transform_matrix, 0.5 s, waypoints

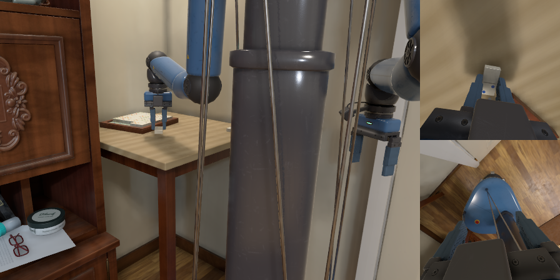R 154 -210 814, 0 0 -100, -76 -65 0, 94. L 292 467 821, 0 1 -100, -44 90 0, 28. Base. Camera -712 -74 1078, 91 31 -26, 33 -94 2
right matrix: 0.647 -0.762 -0.002 0.154 -0.762 -0.647 0.001 -0.210 -0.002 0.001 -1.000 0.814; gripper: 0.094
left matrix: -0.897 -0.442 0.003 0.292 -0.442 0.897 0.006 0.467 -0.006 0.004 -1.000 0.821; gripper: 0.028
base: 0.000 0.000 0.000

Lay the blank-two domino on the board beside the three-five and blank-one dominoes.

left matrix: -0.972 0.237 -0.001 0.310 0.237 0.972 -0.003 0.524 0.001 -0.003 -1.000 0.850; gripper: 0.022
